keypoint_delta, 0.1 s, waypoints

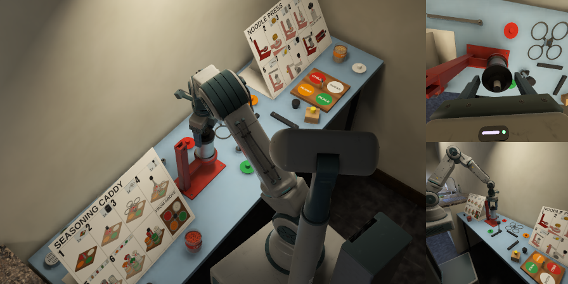R -65 1396 1148, -1 100 1, 45 0 89, 78. Base. Camera 1586, -2 78 62, 100 3 0

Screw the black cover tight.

R499500500549500490451500510 B500500500
